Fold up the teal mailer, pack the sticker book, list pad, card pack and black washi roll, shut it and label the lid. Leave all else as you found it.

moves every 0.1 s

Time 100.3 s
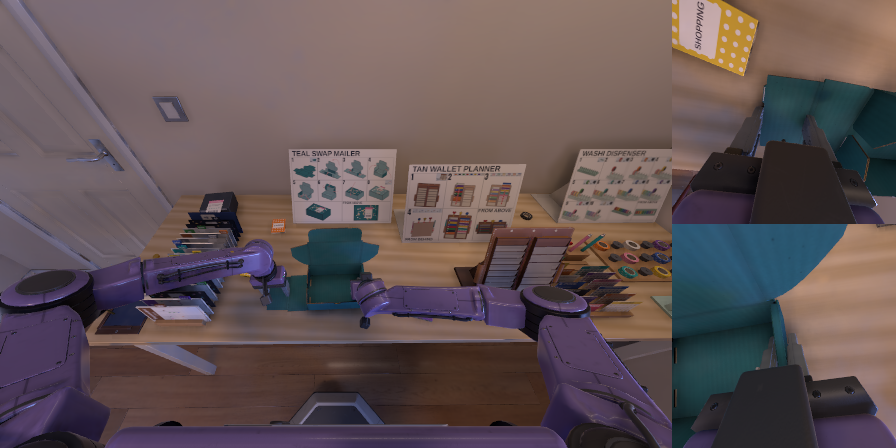C548 R524676342499578562600498505014e602606288 L453678332506600500600494505057e390588286 E500548

L507492501e498501498
L507488501
L508484500
L509482500
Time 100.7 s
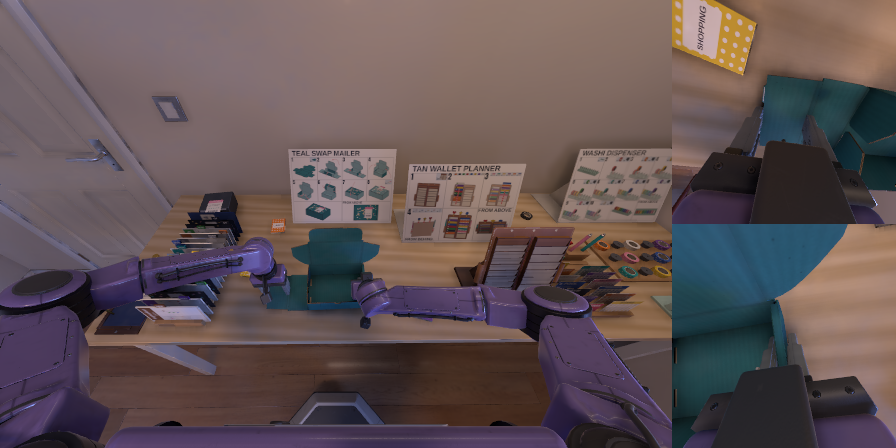C548 R525675341499578562600498504014e603606287 L454676333506600500600494505058e390588286 E500548

L512480500500500497500
L514480501
R498503501 L515481501500500495500
L517482501500500494500
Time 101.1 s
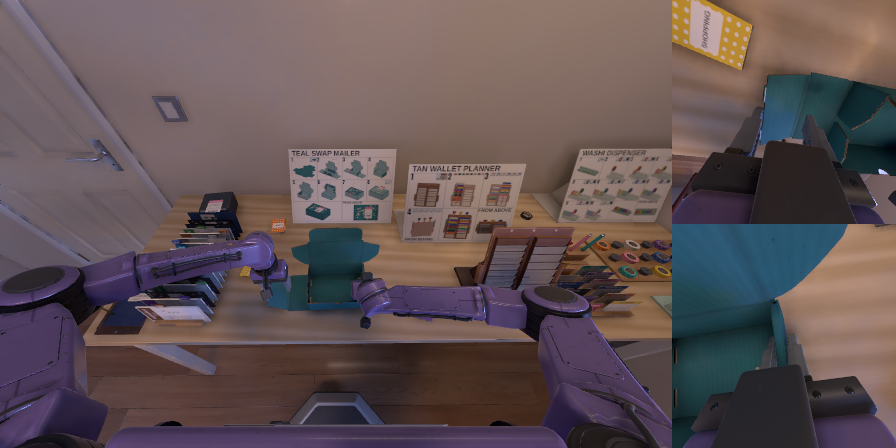C548 R525675341499578562600498504014e603606287 L456669333507600500600493505057e389585286 E500548

L519485501500500494500
L520488501500500496500
L520492501500500500500
L517495501500500504500e514499513
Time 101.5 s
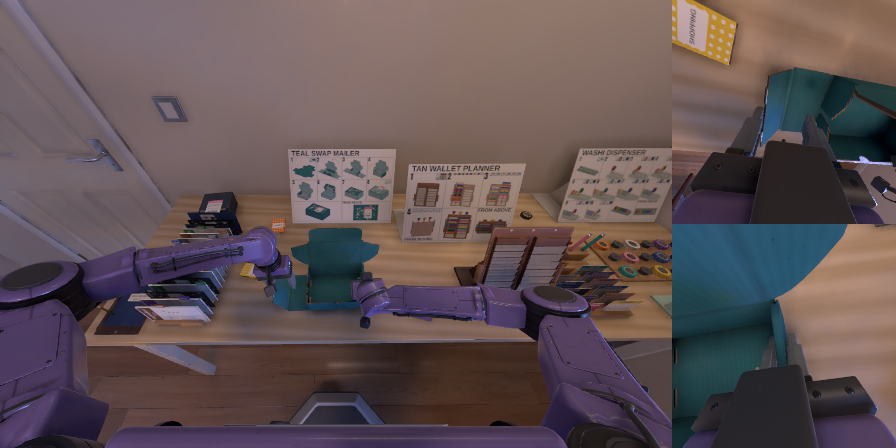C548 R524675341499578562600498504014e602606288 L461665333510599500599490504056e390583287 E500548

L514499501500500507500e517500515
L510501501500500508500
L507502501
hold
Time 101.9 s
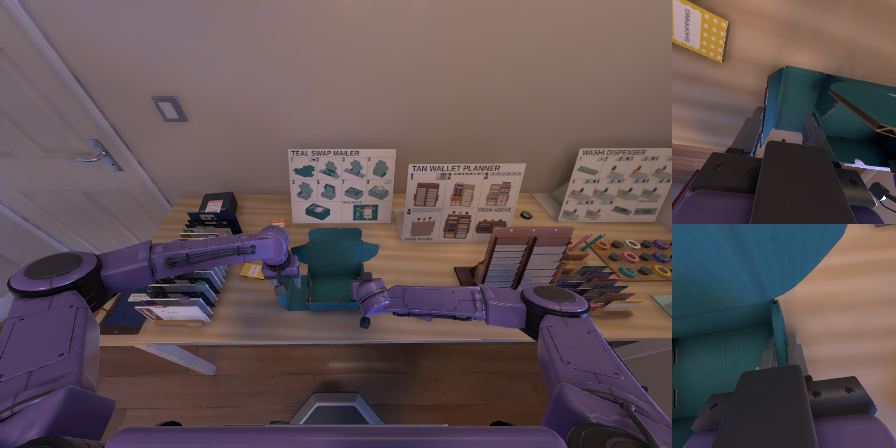C548 R524675341499578562600498504014e602606288 L464665333503600500600497504056e395583292 E500548

hold
hold
hold
L500504501500499501500
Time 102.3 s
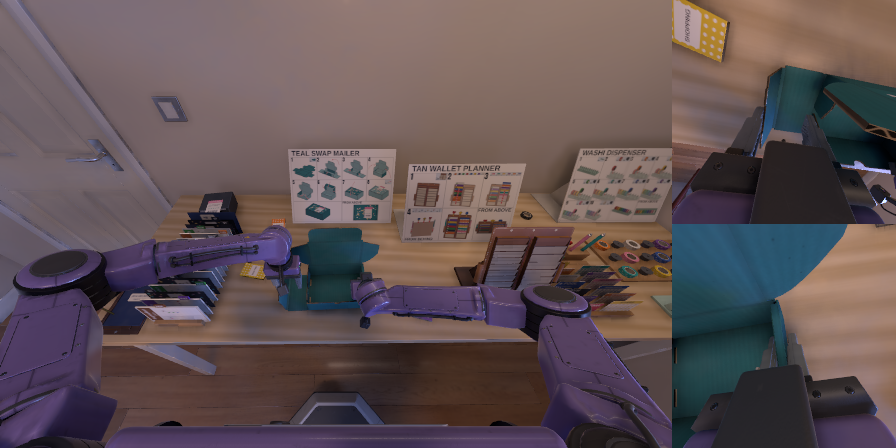C548 R524675341499578562600498505014e602606288 L465665333502600500600498504056e396583292 E500548

L500507501500499502500
L497510501
R499503501 L495511500
L494509500
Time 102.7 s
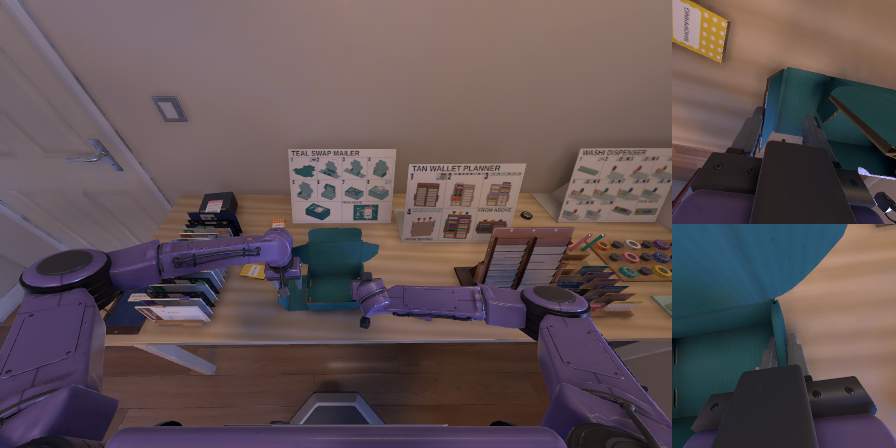C548 R524675341499578562600498505014e602606288 L464668333500600500600500505056e396584293 E500548

L496506501
L498503501
hold
hold
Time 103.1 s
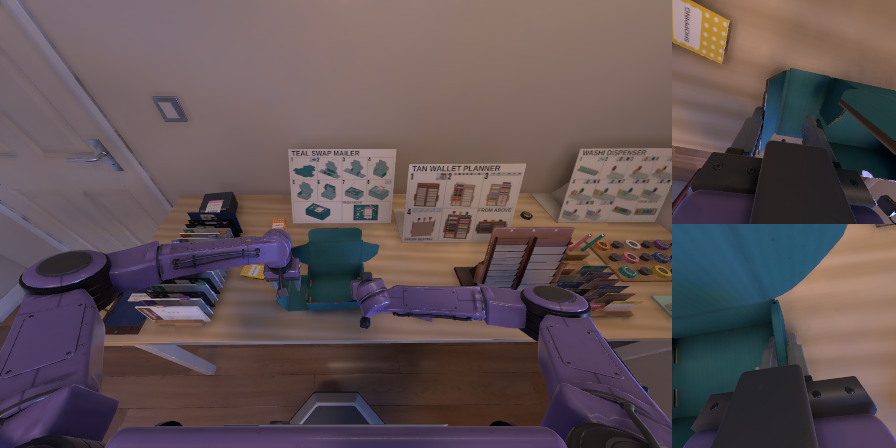C548 R524675341499578562600498505014e602606288 L463668333500600500600500505056e396584292 E500548

L500500501499500500460
L500500501499500500460
L501500501500500500460
hold
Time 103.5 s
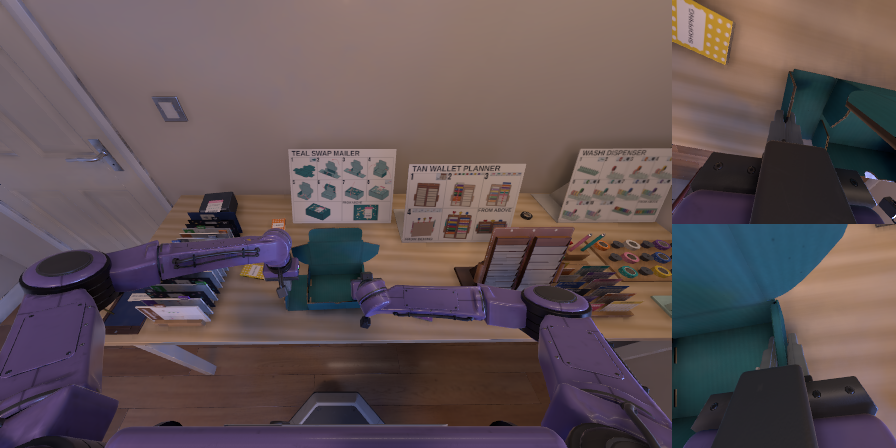C548 R525675342499578562600498505014e602606288 L462669333498600500600502505003e397584293 E500548

L504500500
hold
L505497500
L503492500
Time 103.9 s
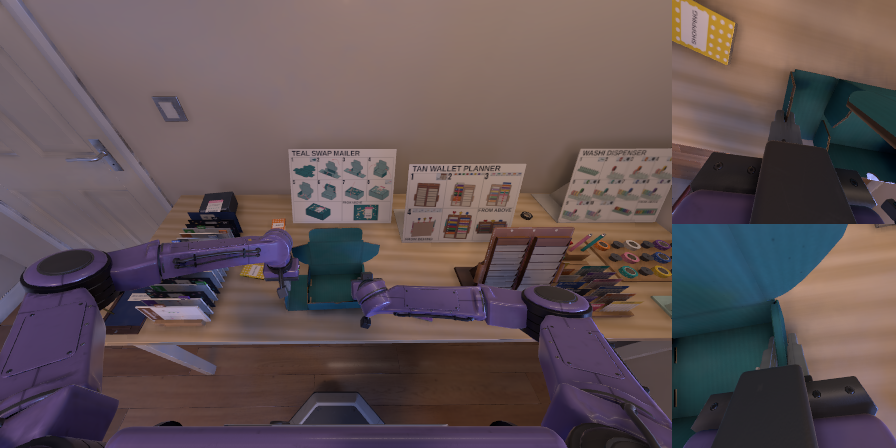C548 R525675341499578562600498505014e603606287 L462668333497600500600503505002e397584293 E500548

L504485500
L507477501e495493497
L513472501
L519469502
